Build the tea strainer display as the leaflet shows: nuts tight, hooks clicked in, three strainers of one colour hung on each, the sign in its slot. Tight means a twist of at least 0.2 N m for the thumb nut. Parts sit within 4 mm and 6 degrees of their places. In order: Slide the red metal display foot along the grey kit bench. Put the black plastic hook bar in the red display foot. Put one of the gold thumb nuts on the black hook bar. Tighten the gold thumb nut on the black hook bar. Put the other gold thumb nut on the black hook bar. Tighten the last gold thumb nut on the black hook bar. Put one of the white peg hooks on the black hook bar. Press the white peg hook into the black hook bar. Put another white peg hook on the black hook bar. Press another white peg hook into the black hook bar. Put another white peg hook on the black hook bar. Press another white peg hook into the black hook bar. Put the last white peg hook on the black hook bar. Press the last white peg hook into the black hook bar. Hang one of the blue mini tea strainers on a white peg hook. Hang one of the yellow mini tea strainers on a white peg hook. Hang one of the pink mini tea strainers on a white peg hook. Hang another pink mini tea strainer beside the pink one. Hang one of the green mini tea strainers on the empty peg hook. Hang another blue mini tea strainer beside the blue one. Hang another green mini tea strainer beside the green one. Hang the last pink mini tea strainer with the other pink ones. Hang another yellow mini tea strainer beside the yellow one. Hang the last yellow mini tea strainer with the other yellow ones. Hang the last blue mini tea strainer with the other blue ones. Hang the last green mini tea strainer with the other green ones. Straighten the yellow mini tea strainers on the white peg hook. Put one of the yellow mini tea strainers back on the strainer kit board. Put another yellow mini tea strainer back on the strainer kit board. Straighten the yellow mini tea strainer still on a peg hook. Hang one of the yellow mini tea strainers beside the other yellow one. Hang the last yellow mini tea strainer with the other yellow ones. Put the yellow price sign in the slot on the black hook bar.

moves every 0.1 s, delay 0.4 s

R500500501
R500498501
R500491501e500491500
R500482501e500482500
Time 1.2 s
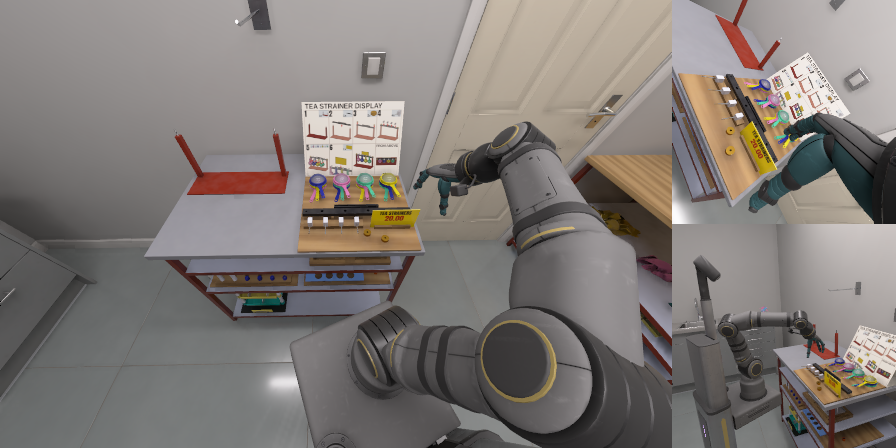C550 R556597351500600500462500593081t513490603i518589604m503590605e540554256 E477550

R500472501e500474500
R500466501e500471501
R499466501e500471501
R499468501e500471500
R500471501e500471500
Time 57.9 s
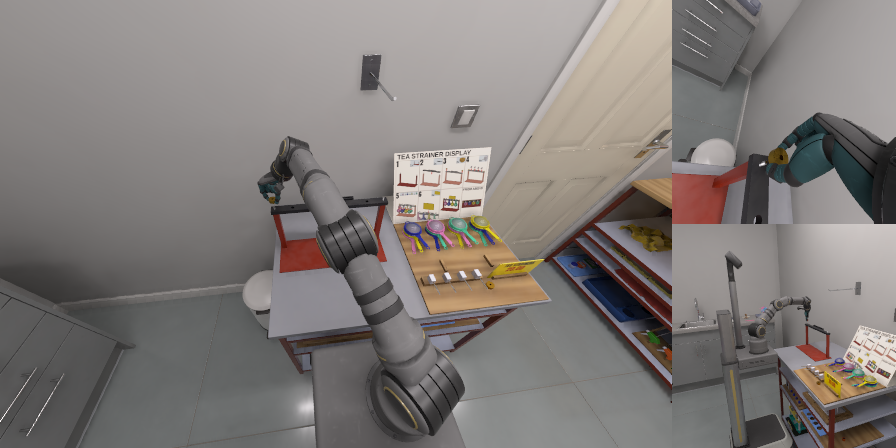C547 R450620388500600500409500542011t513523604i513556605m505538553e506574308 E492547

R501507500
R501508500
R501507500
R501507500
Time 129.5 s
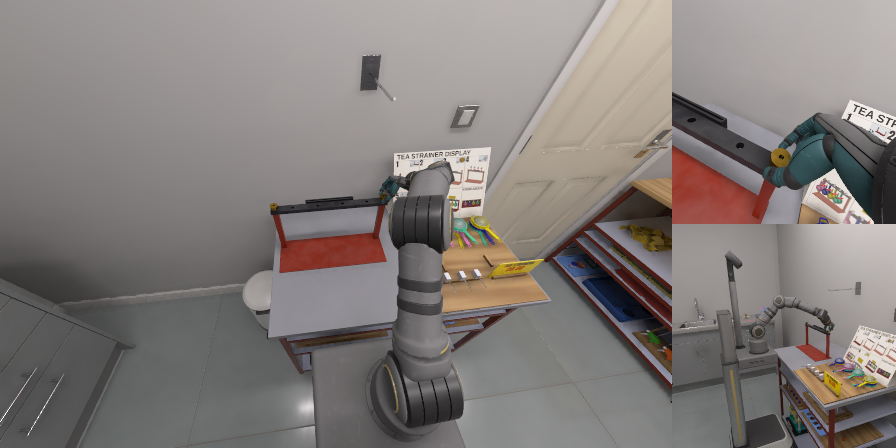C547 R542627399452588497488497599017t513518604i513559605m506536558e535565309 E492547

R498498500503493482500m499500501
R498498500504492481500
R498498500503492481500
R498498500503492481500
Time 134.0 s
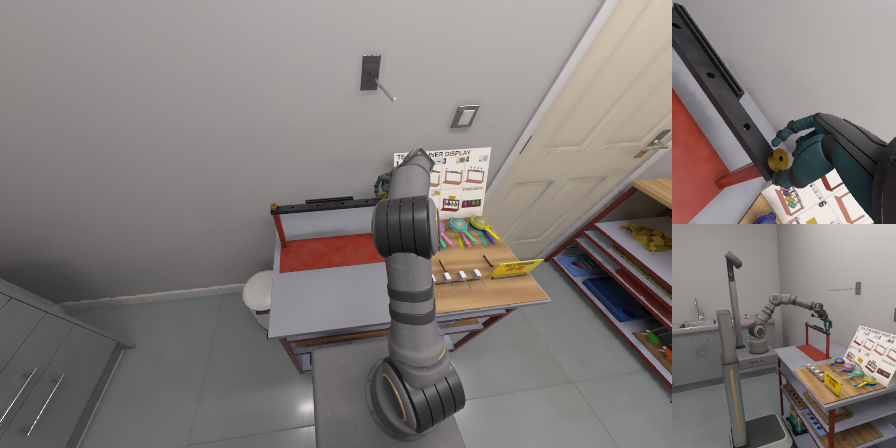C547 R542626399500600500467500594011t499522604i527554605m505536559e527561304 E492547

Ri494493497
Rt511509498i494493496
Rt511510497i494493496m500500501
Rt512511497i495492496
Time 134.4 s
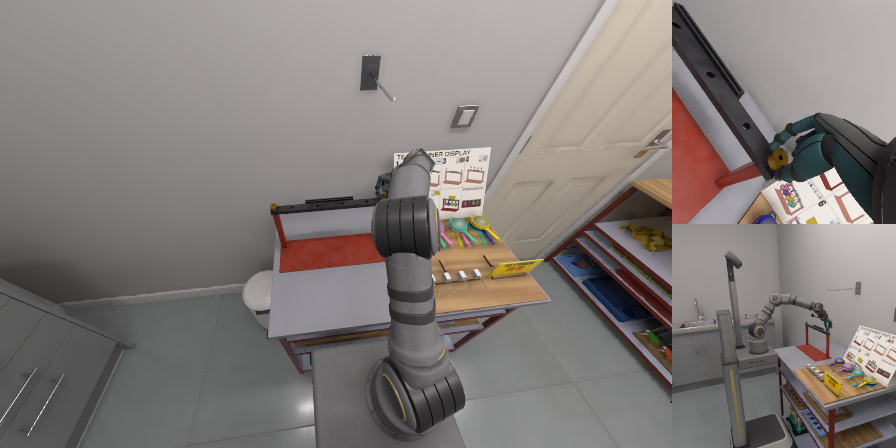C547 R543626399500600500467500595003t500526604i525548605m505536560e527561304 E492547

Rt511512496i495491496
Rt510513496i496490496
Rt509513496i497490496
Rt503500500i497502500
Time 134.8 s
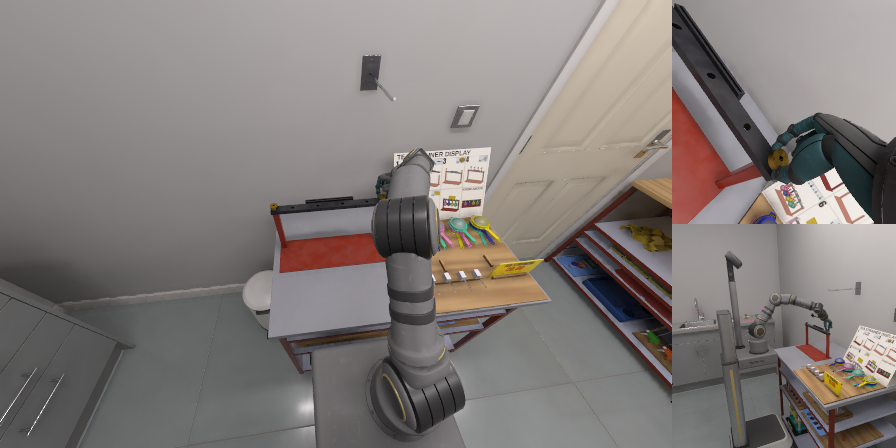C547 R542626399500600500467500594008t504523605i521551605m505536560e527561304 E492547

Rt501497500i498505500
Rt500496500i499505500
Rt497497500i503503500
Rt491500500i509500500
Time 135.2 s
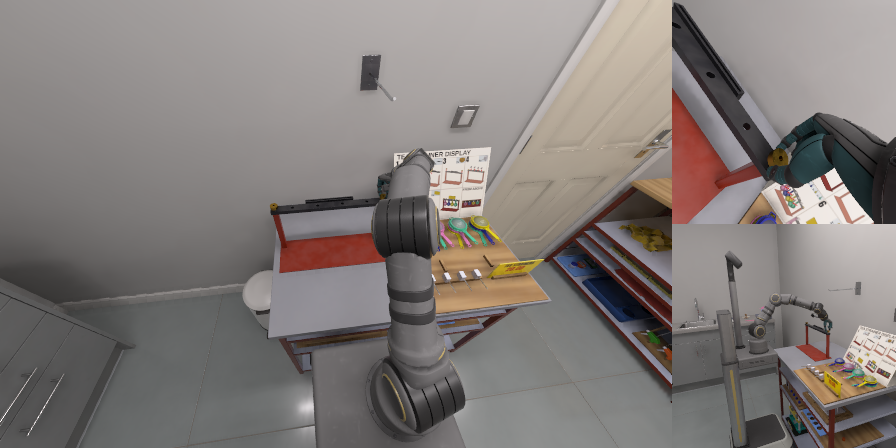C547 R543626399500600500467500594011t511521604i514553605m505536561e527562304 E492547

Rt486504500i513496500
Rt487507499i513494500
Rt494508499i507492499
Rt503511499i499490498
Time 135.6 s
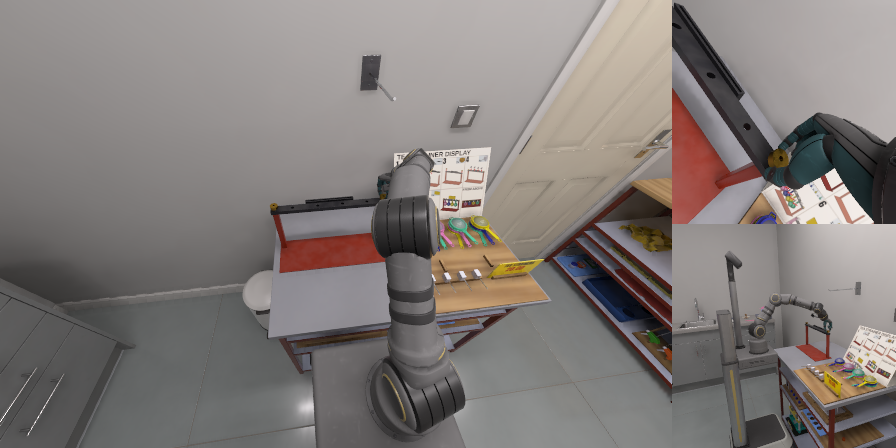C547 R542626399500600500467500594017t512518605i513558605m505536561e527561304 E492547

Rt509513499i493487497
Rt511509500i493490497
hold
Rt510508499i495493497
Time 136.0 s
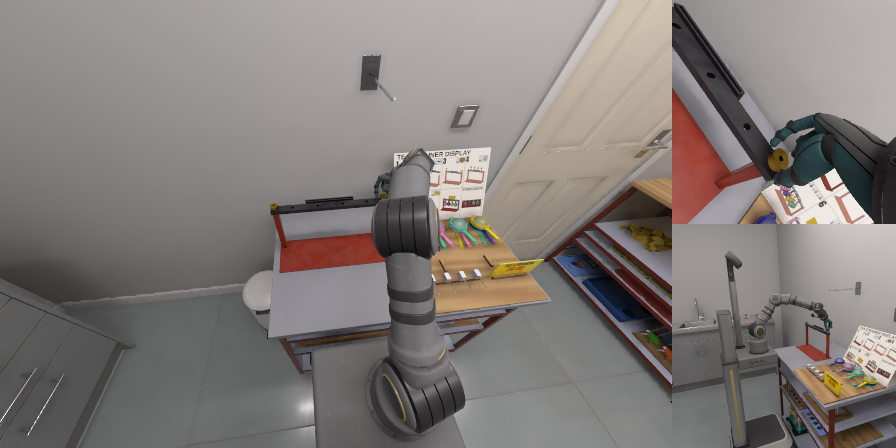C547 R542626399500600500467500594009t498523604i528553605m505536561e527561304 E492547

Rt510509498i494493497
Rt511509497
Rt511510497i494493496
Rt511511497i494492496
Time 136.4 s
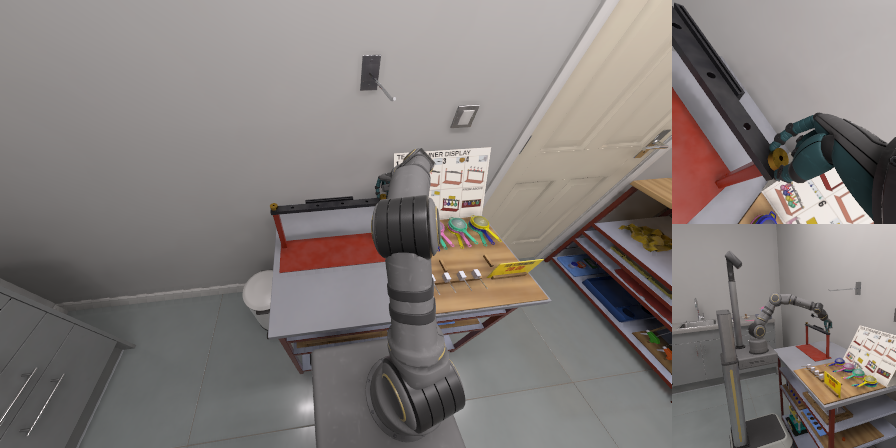C547 R543626399500600500467500594004t501525605i524548605m505536561e527561304 E492547

Rt511512496
Ri496490496
Rt504500499i497501500
Rt501498500i498503500
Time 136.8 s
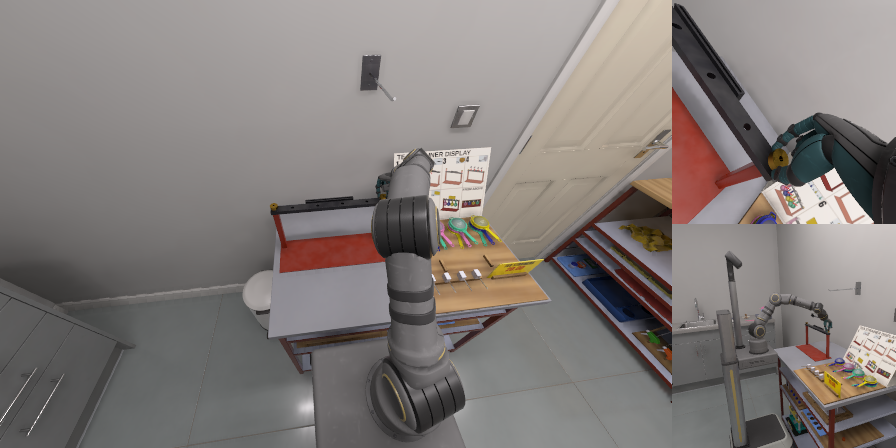C547 R542626399500600500467500594009t505522604i520551605m505536561e527561304 E492547

Rt500496500i500505500
Rt498497500i502504500
Rt493499500i507502500
Rt488503500i512498500
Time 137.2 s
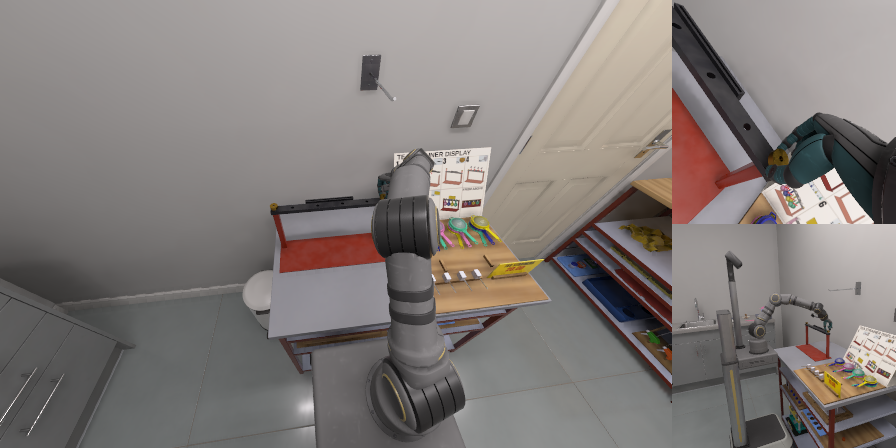C547 R542626399500600500467500594012t513521604i513554605m505536561e527561304 E492547

Rt486506500i513494500
Rt490508500i508493500
Rt498509500i501491499
Rt507512499i495488498
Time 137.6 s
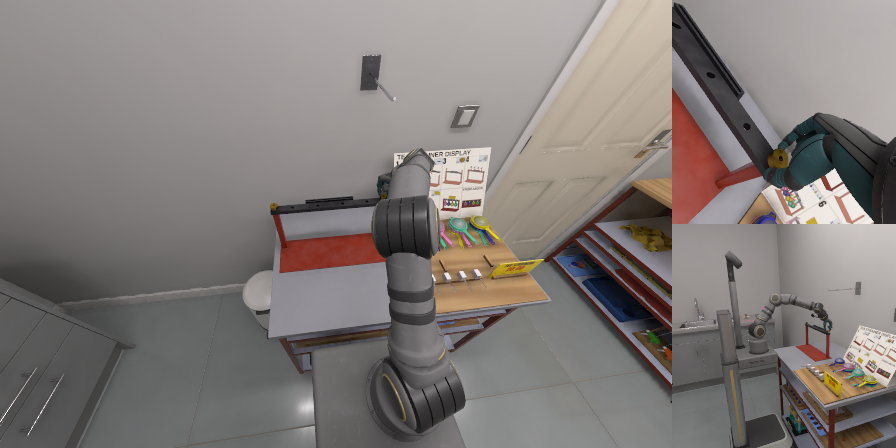C547 R543626399500600500467500594017t511517604i515558605m505536561e527561304 E492547

Rt510513498i493487496
Rt511508499i495492497
Ri495492497
Rt511507499i495493497
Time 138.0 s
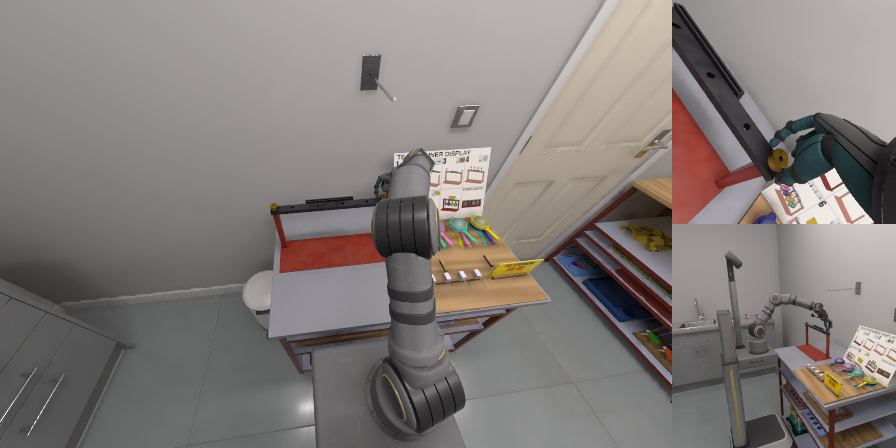C547 R542626399500600500467500594007t498524604i527552605m505536561e527561304 E492547

Rt511508498i494493496
Rt512509497i494493496
Rt512510497i494492496
Rt512511497i495491497
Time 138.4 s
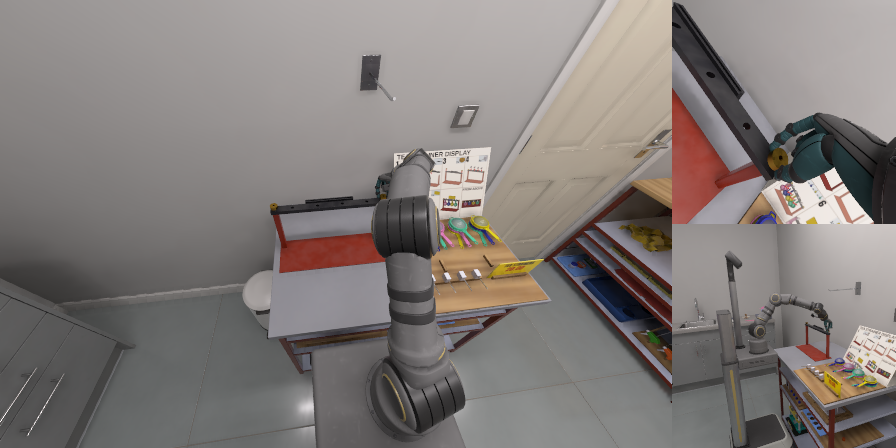C547 R543626399500600500467500595004t501526604i524548605m505536561e527561304 E492547

Rt511512497i495490497
hold
Rt504499500i497502500
Rt502496500i499504500
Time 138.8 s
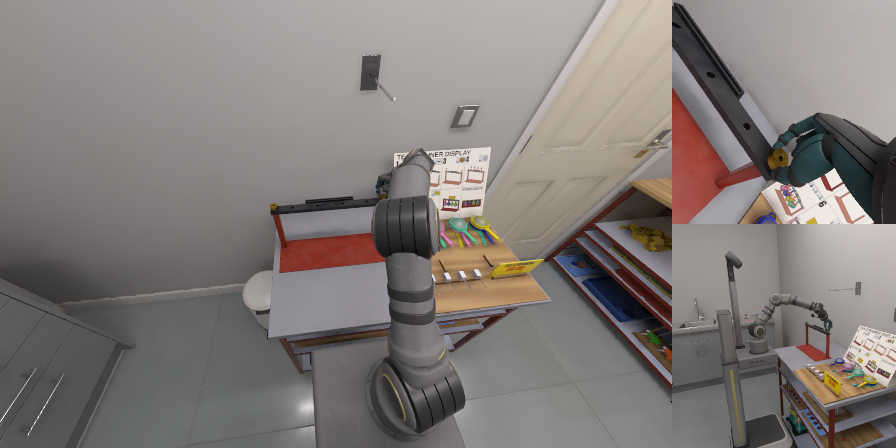C547 R543626399500600500467500594009t505523604i519552605m505536561e527562304 E492547

Rt500496499i500505499
Rt496498499i505503499
Rt490501500i510499500
Rt486505500i513495500
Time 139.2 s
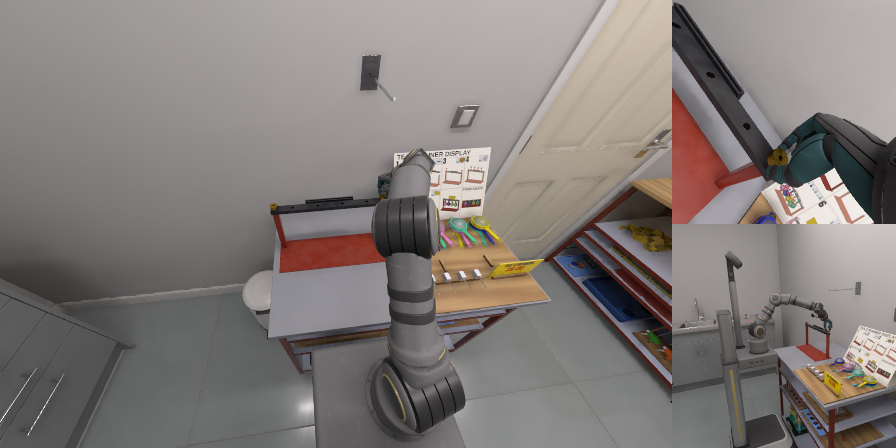C547 R543626399500600500467500594012t512521605i513554605m505536561e527562304 E492547

Rt487507500i511494500
Rt495509500i505492500
Rt504511499i498490498
Rt510513499i493487497
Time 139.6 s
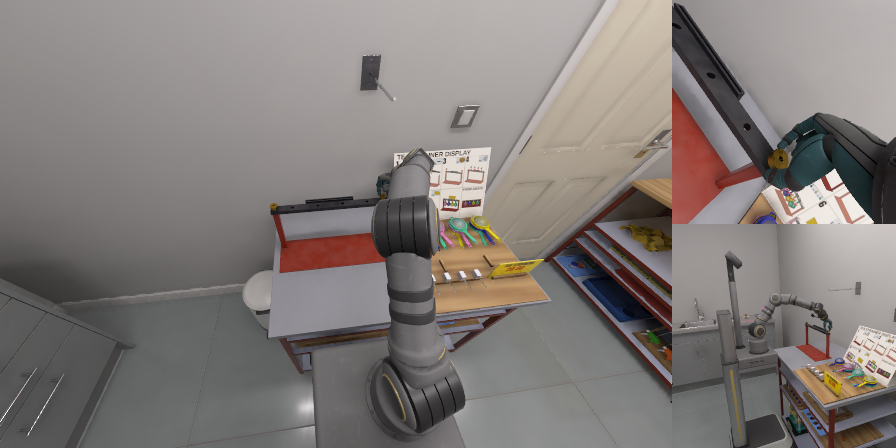C547 R542626399500600500467500594017t509518604i517558605m505536561e527561304 E492547

Rt511508499
Rt511507499
Ri495493497
Rt511508498i494493496
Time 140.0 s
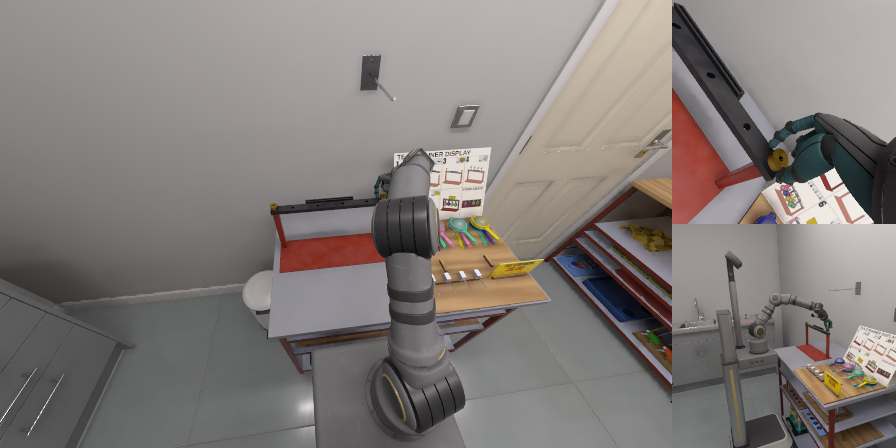C547 R543626399500600500467500594005t498526604i527550605m505536561e527561304 E492547

Rt511509498i493493496
Rt512510497
Rt512511497i495491496
Ri496491497
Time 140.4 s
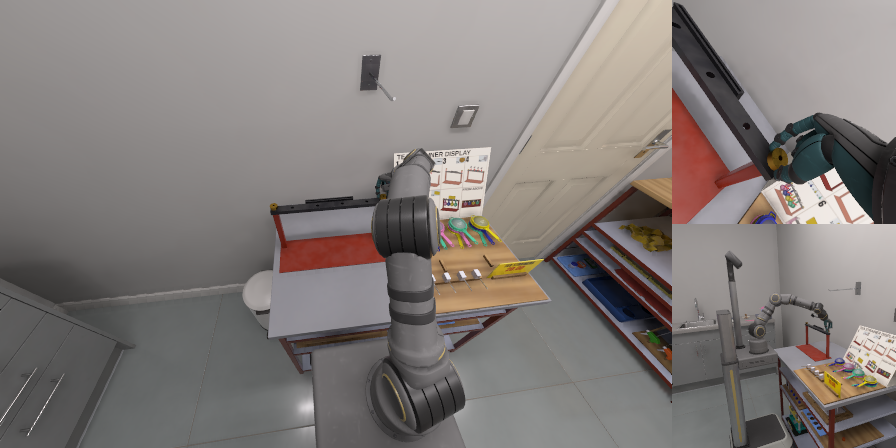C547 R543626399500600500467500594005t501525604i524548605m505536561e527561304 E492547

Rt510513496
Rt504500500i496502500
Rt503497500i498504500
Rt502496500i499505500
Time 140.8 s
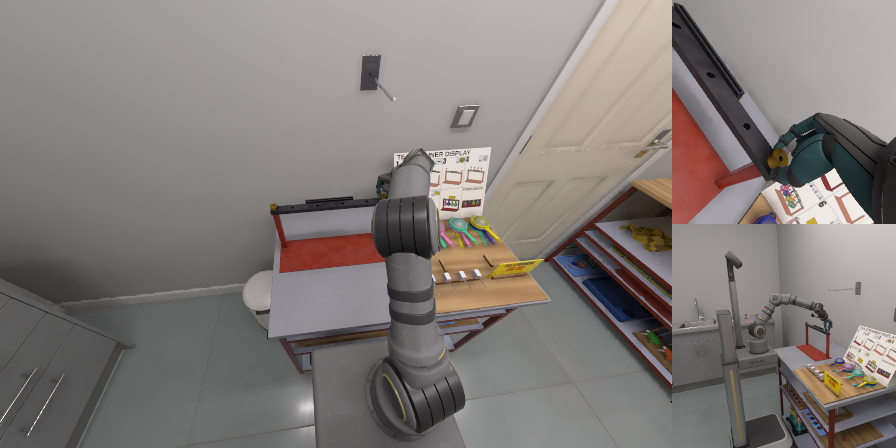C547 R543626399500600500467500594010t507522604i518552605m505536561e527562304 E492547

Rt499497500i502503500
Rt492499500i507501500
Rt487503500i512497500
Rt486507500i513494500
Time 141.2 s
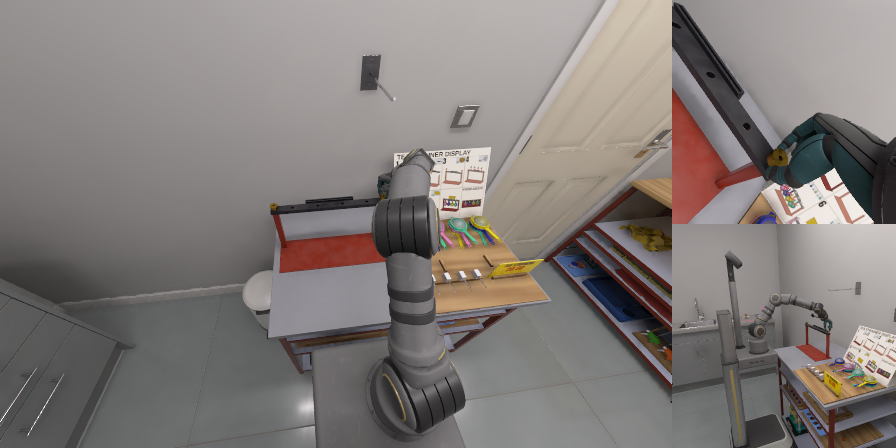C547 R542626399500600500467500594013t511520605i513555605m505536561e527561304 E492547

Rt492508499i508493499
Rt500510499i500490498
Rt508512499i494488497
Rt510512499i493488497
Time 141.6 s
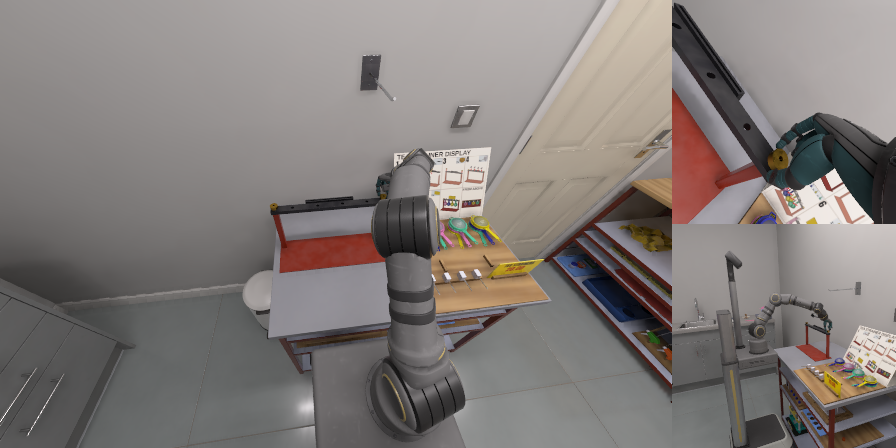C547 R542626399500600500467500594017t506518605i520558605m505536561e527561304 E492547

Rt511508500i495492498
Rt510508499i495493497
Rt511508498
Rt511509497i494493496
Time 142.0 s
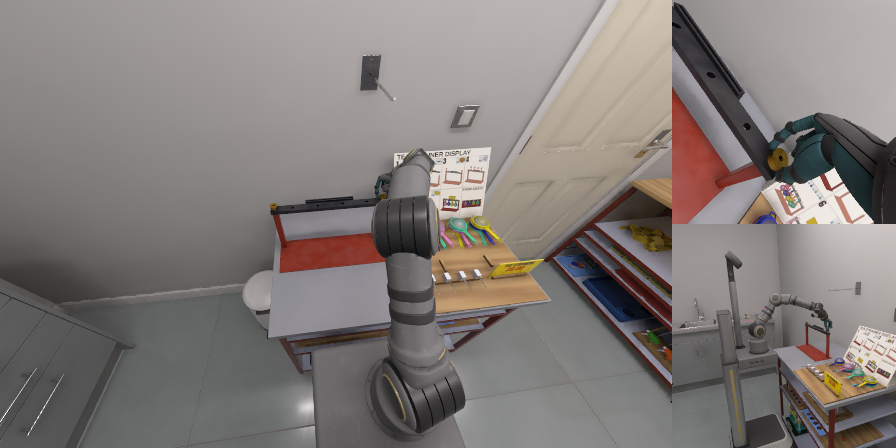C547 R543626399500600500467500595004t499526604i525548604m505536561e527561304 E492547

Rt511510497i494493496
Rt511511497i493492496
Rt511512497
Ri496490497
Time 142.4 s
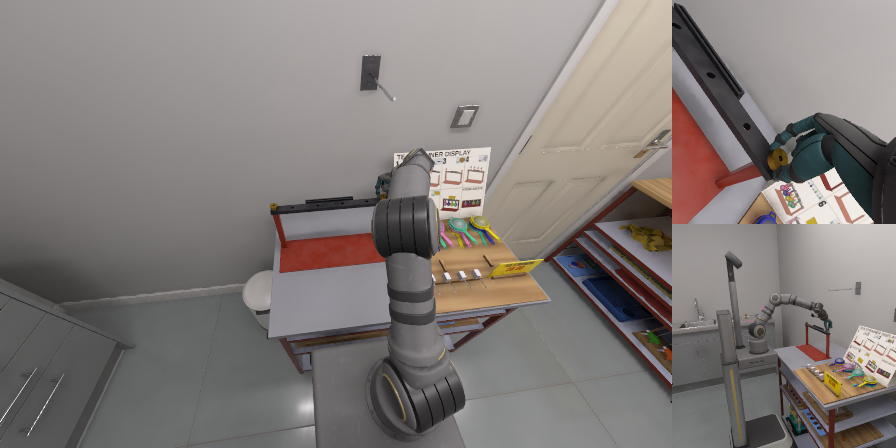C547 R542626399500600500467500594006t502524605i523549605m505536561e527561304 E492547

Rt508513496
Rt502499499i498503500
Rt500496499i499505500
Rt498496500i501505500
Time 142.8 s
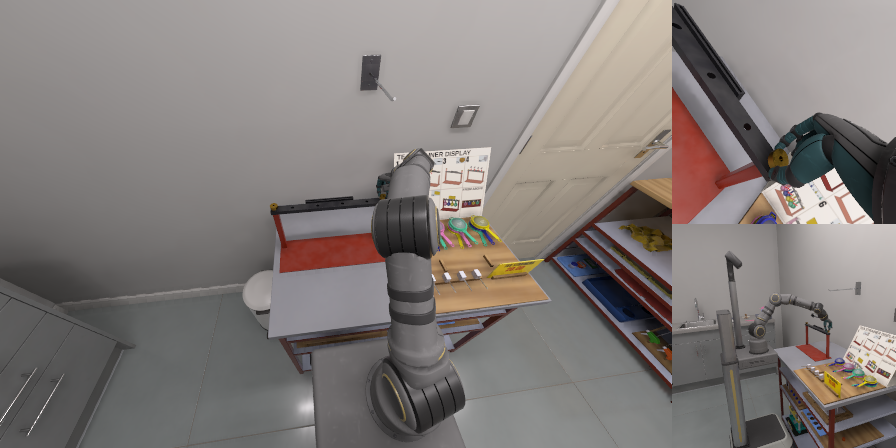C547 R542626399500600500467500594011t509521605i516553605m505536561e527561304 E492547

Rt493498500i505503500
Rt488502500i511498500
Rt486506500i514494500
Rt489508500i510493500
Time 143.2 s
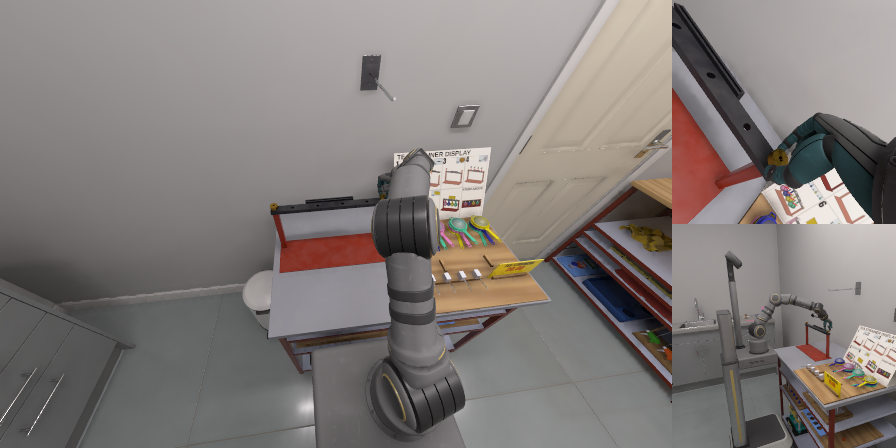C547 R542626399500600500467500594014t513519604i513556605m505536561e527561304 E492547

Rt497509500i503492499
Rt506511499i496489497
Rt510512498i493487496
Rt511508499i494491497
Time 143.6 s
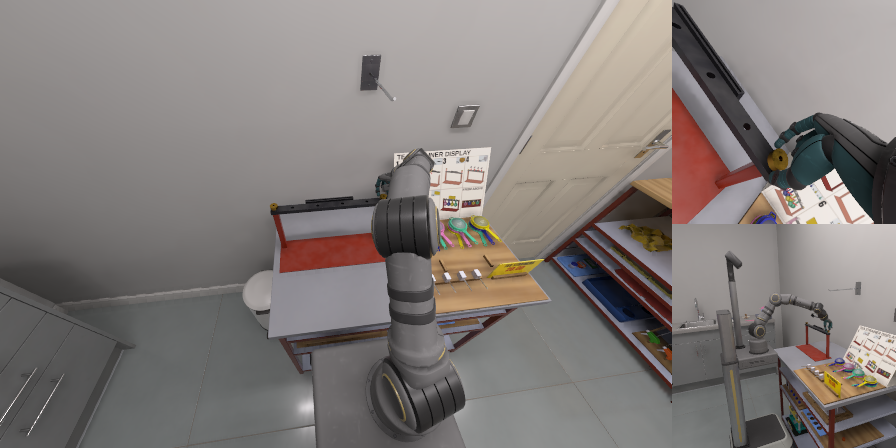C547 R542626399500600500467500594015t503519604i523556605m505536561e527561304 E492547

hold
Rt510508499i494493497
Rt511508499i494493497
R500500500t512509498i494493497
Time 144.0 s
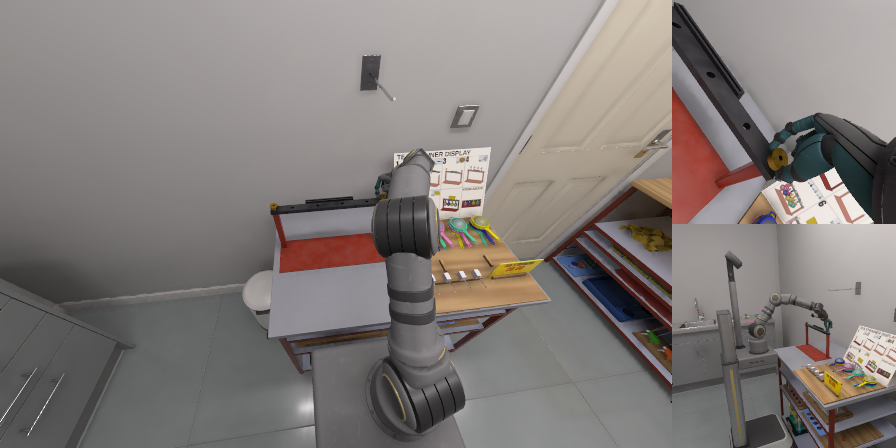C547 R543626399500600500467500595003t500526604i525548604m505536561e527561304 E492547

Rt512510497i494492496
Rt512511496i495491496
Rt511512496i496490496
Ri497489496
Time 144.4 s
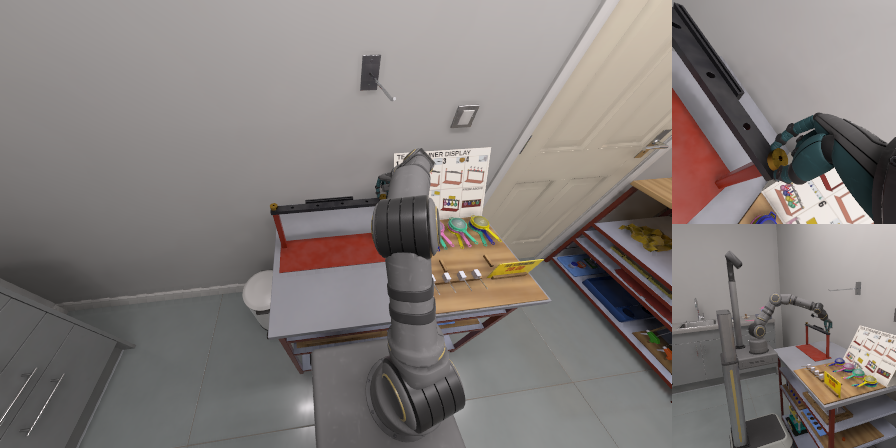C547 R542626399500600500467500594006t502524604i522550605m505536561e527562304 E492547

Rt504500500i497502500
Rt502497500i498504500
Rt501496500i500505500
Rt498497500i504503500
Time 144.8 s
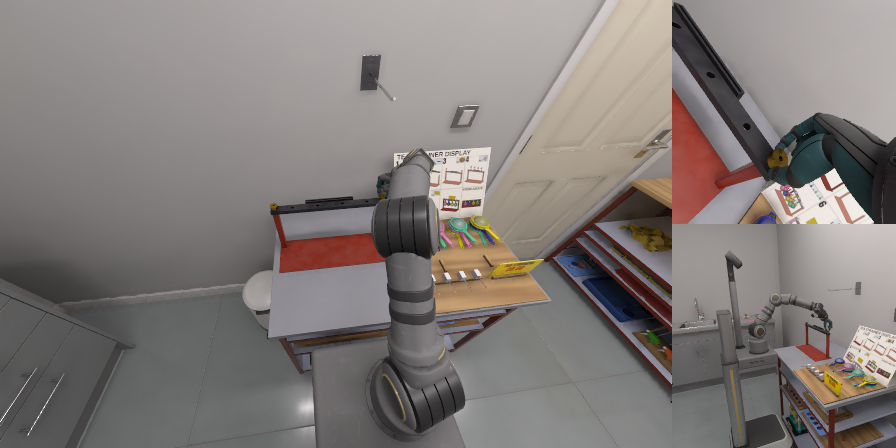C547 R543626399500600500467500594011t509521604i516553605m505536561e527562304 E492547

Rt491500500i509500500
Rt486504500i513496500
Rt486507500i512494500
Rt493508500i506492500
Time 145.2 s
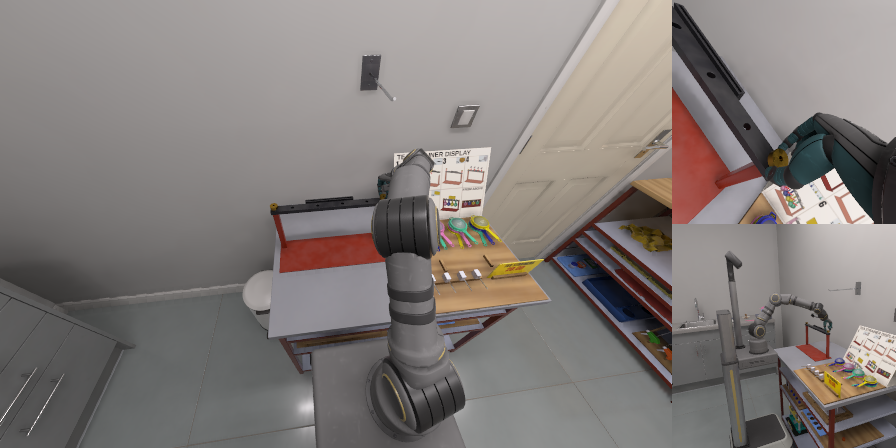C547 R542626399500600500467500594015t512519604i513557605m506536561e527562304 E492547

Rt503511499i499490498
Rt509513499i493487497
Rt512509499
hold
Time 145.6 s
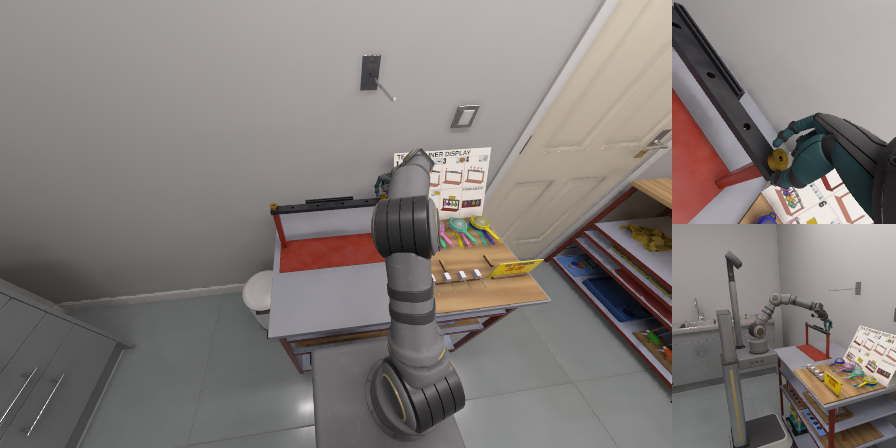C547 R542626399500600500467500594013t500520605i525555605m505536561e527562304 E492547

Rt511507499i495493497
Rt511508498i495493496
Rt511509498i494492496
Rt511510497i494492496
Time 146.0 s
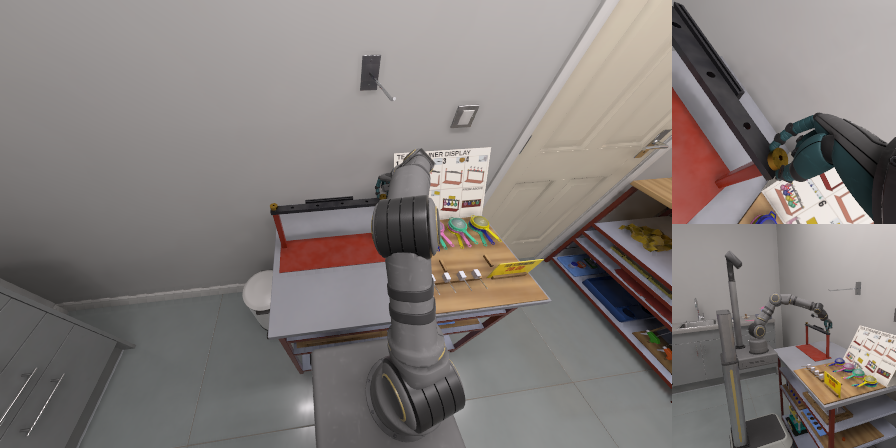C547 R543626399500600500467500594003t500527604i524548605m505536561e527562304 E492547

Rt511511497i494492496
Rt511512496i495491496
Rt510513496
Rt505500499i497501500
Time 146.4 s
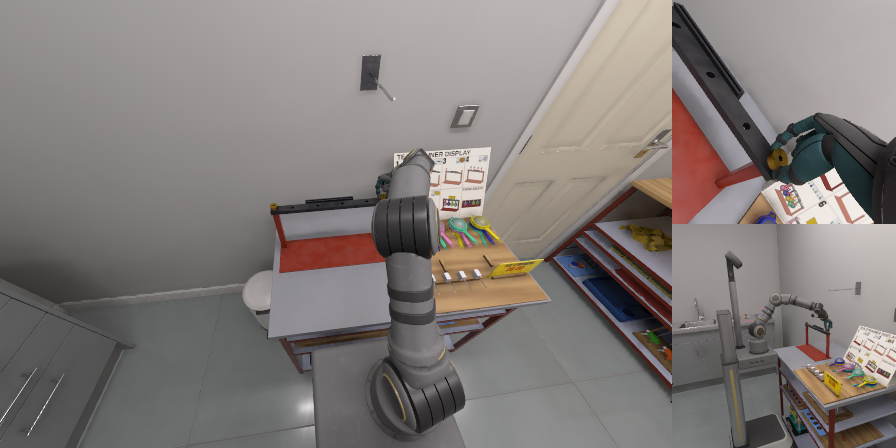C547 R543626399500600500467500594007t503524604i522550605m505536561e527562304 E492547

Rt503498500i498503500
Rt502496500i499505500
Rt499497500i501504500
Rt494499500i507502500
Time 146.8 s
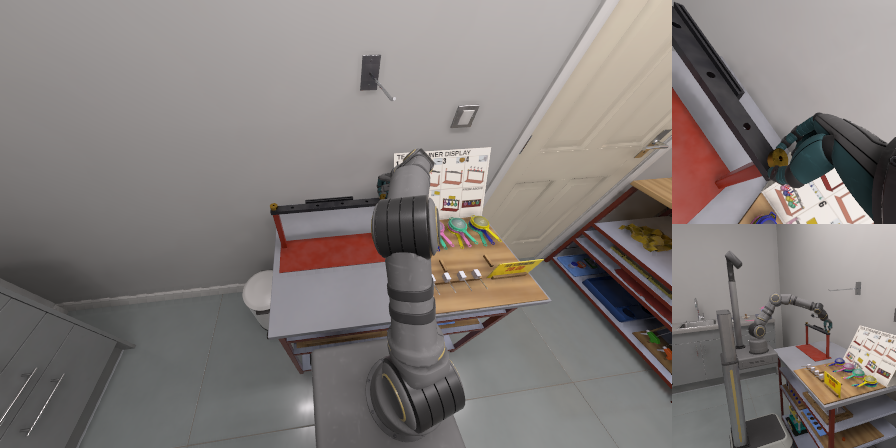C547 R543627399500600500467500594011t510521604i514553605m505536561e527562304 E492547

Rt488503500i512497500
Rt486506500i514494500
Rt490508500i508493500
Rt498509500i501491499
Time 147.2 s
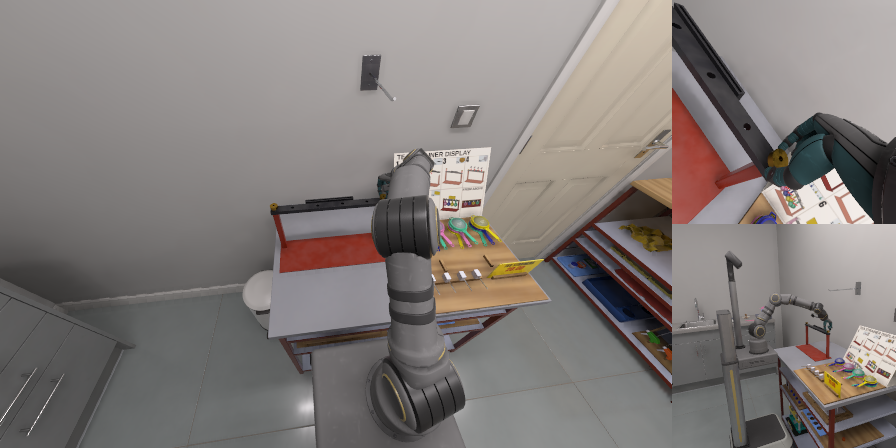C547 R542626399500600500467500594016t513518604i513558605m505536561e527562304 E492547

Rt507512499i495488497
Rt510513498i493487496
Rt511508499i495492497
Ri494493497
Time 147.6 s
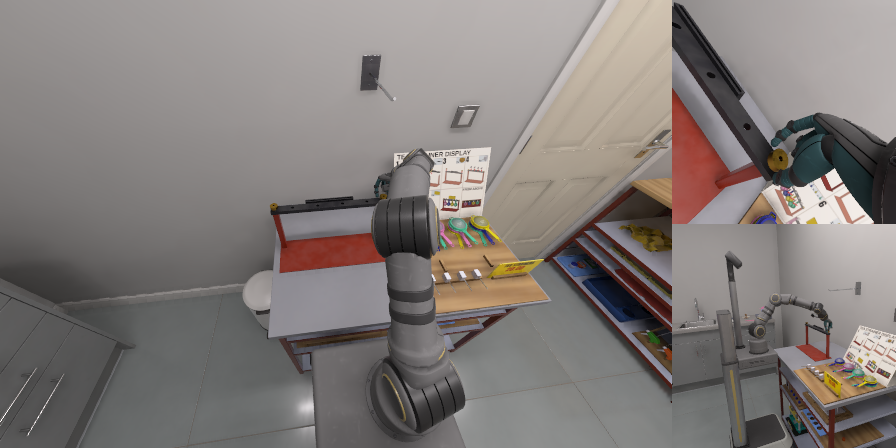C547 R542626399500600500467500594011t499522604i527554605m505536561e527562304 E492547

Rt510508499
Rt511509498i494493497
Rt511510497i494493496
Rt511511497
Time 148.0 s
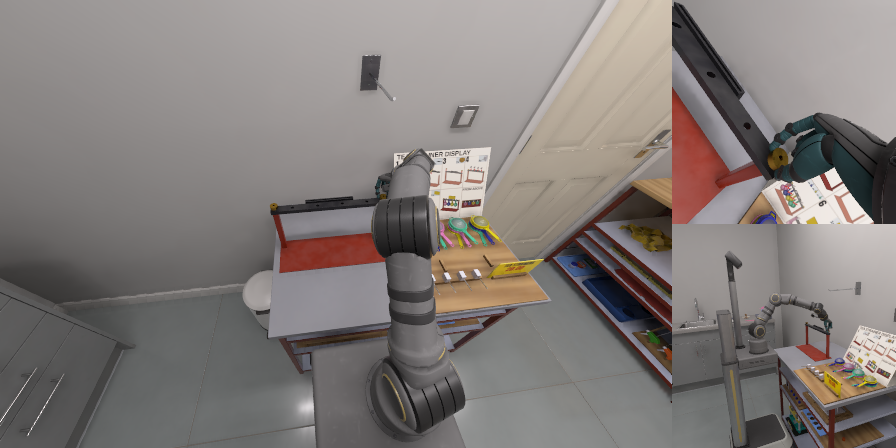C547 R543626399500600500467500595003t500526604i525548604m505536561e527561304 E492547

Rt511512496i495491496
Rt510513496i496490497
hold
Rt503499499i497502500
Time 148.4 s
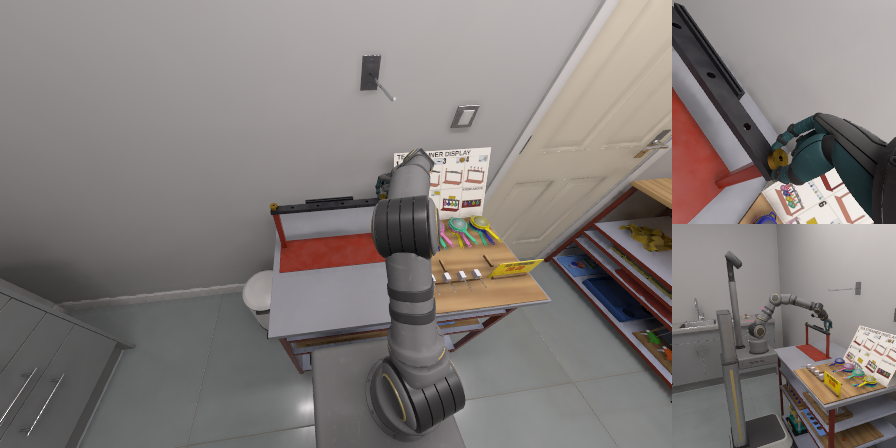C547 R542626399500600500467500594008t504523605i520551605m505536561e527562304 E492547

Rt501496500i499505500
Ri500505500
Rt496498500i505503500
Rt489501500i510499500
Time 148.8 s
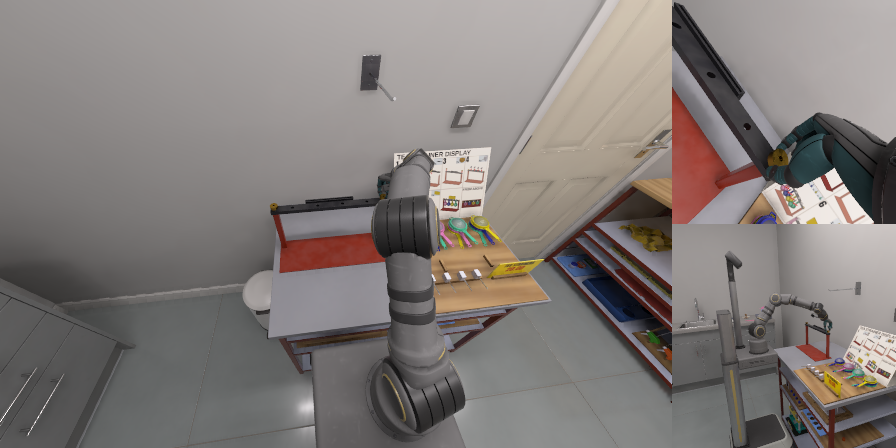C547 R543626399500600500467500594011t512521604i514554605m505536561e527562304 E492547

Rt485505500i513495500
Rt487507500i511494500
Rt496509499i505492499
Rt504511499i497490498
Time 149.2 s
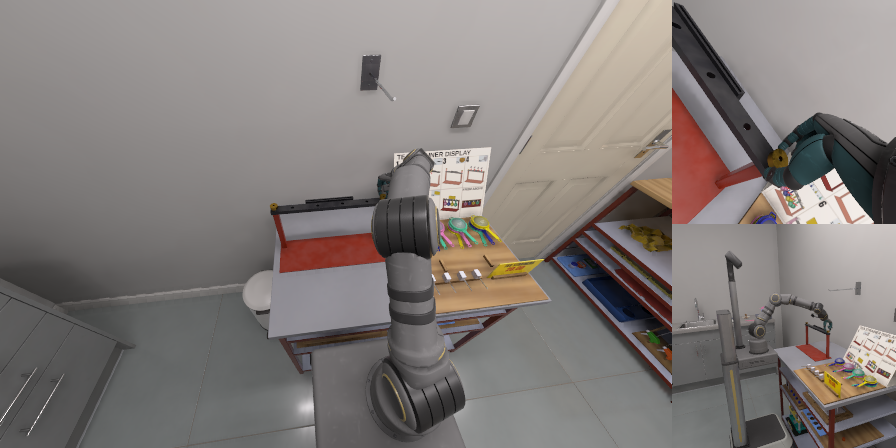C547 R542626399500600500467500594017t512518604i514558605m505536561e527562304 E492547

Rt509513499i493487497
Rt511509499
Ri495492497
Rt511508499i495493497
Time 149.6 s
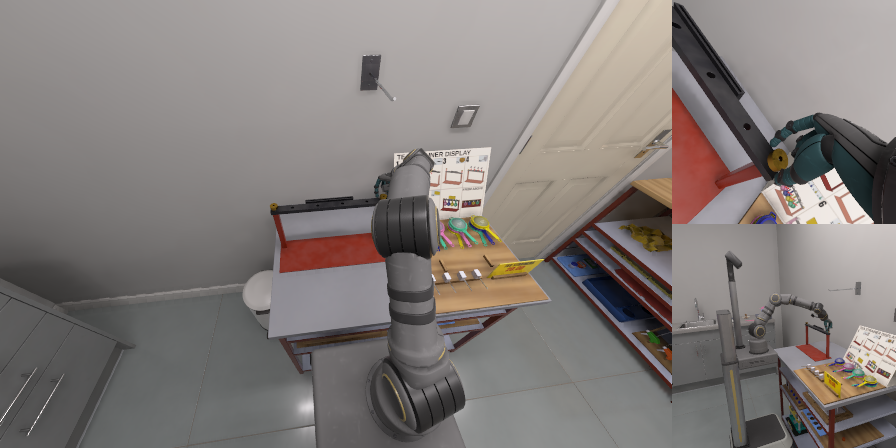C547 R542626399500600500467500594009t497523604i527553605m505536561e527562304 E492547

Rt511508498i494493496
Rt511509498i494493496
Rt511510497i494492496
Rt511511496i495491496
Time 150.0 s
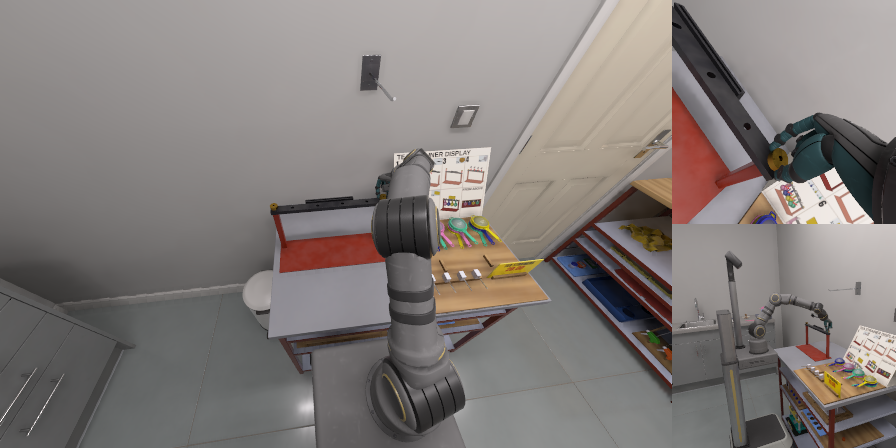C547 R543626399500600500467500594004t501525604i524548605m505536561e527561304 E492547

Rt510512496i495490496
Rt509513496
Rt504500500i497501500
Rt501498500i499504500
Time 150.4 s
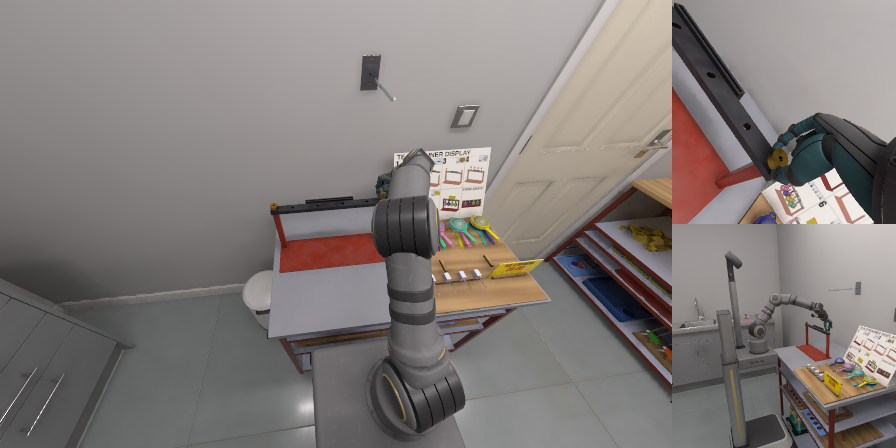C547 R542626399500600500467500594009t505522605i519552605m505536561e527562304 E492547

Rt500496500i500505500
Rt497497500i503504500
Rt492499500i508501500
Rt487504500i513497500
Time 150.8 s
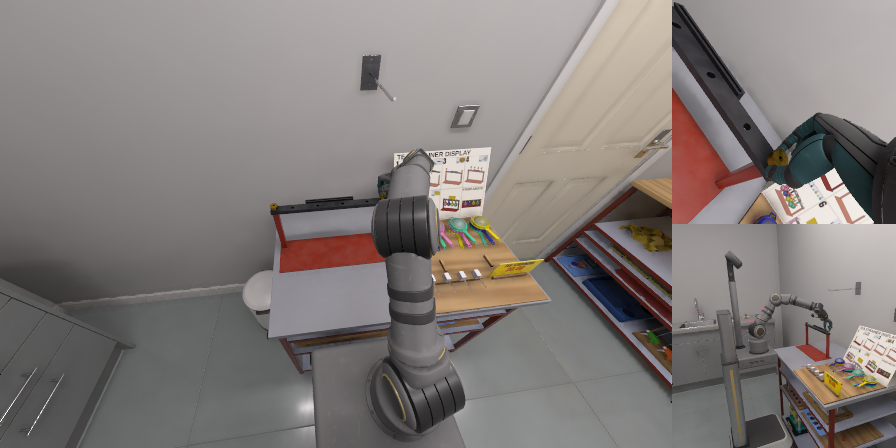C547 R542627399500600500467500594012t513521604i513554605m505536561e527562304 E492547

Rt486507500i513493500
Rt492508500i508492500
Rt500510500i499490499
Rt508512499i494488497
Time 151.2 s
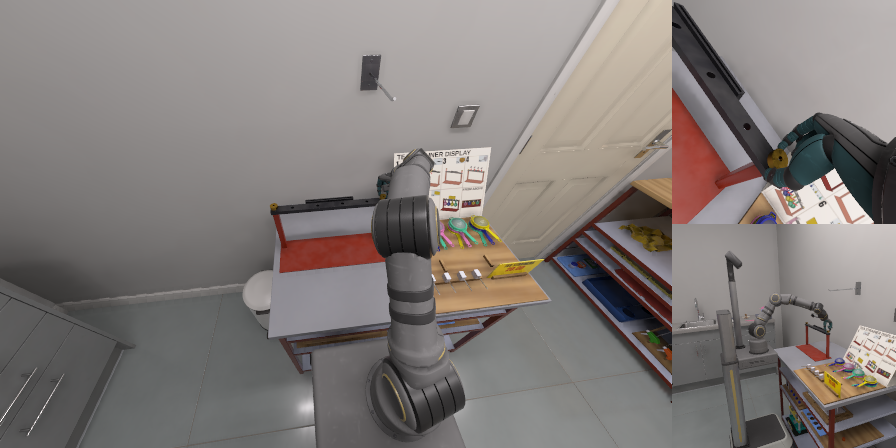C547 R542626399500600500467500594018t510517604i516559605m505536561e527562304 E492547

Rt510513498i492488496
Rt511508499i495492497
Ri494493497
Rt511508499
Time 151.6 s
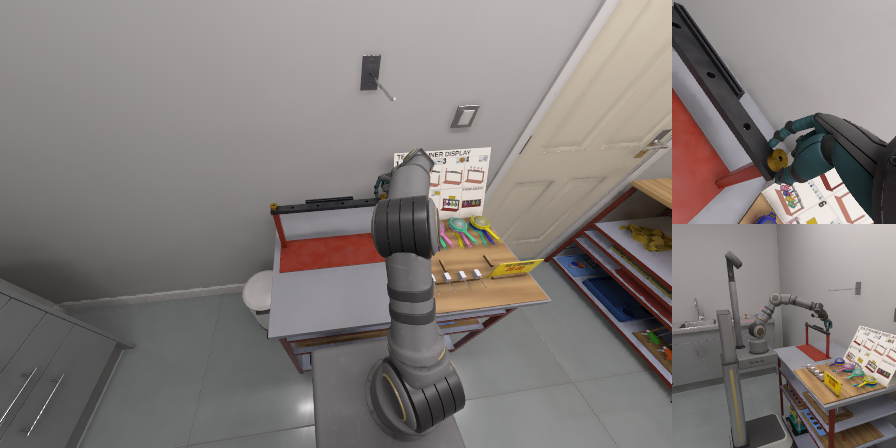C547 R542626399500600500467500594006t498525605i527550605m505536561e527562304 E492547

R500500500t511508498i494493497
Rt511509497i494492496
Rt512510497
Rt511511496i495491496
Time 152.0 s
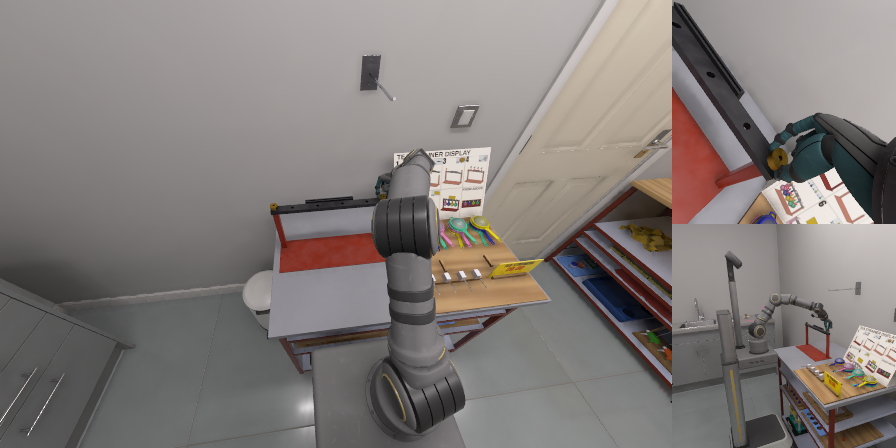C547 R543626399500600500467500594004t501525605i524548605m505536561e527562304 E492547

Rt510512496i496490496
Rt509513496
Rt503498500i497502500
Rt501496500i499505500
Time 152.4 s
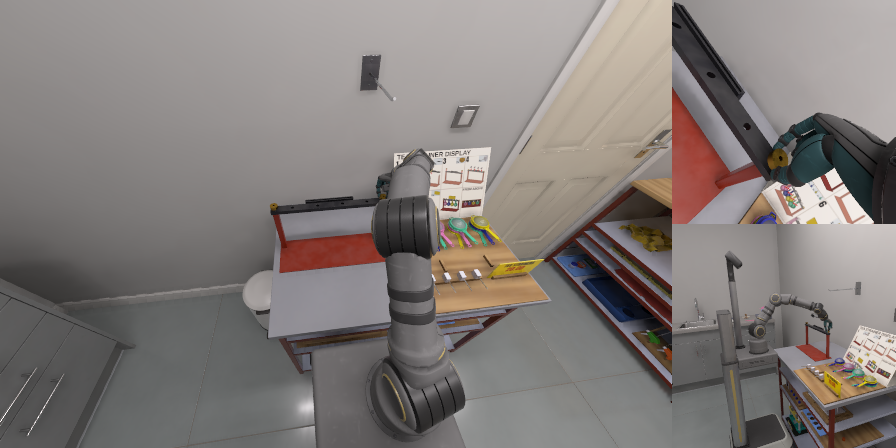C547 R542627399500600500467500594009t506522604i518552605m505536561e527562304 E492547

Rt499496500i501505500
Rt495498500i506502500
Rt489502500i511498500
Rt486506500i514494500
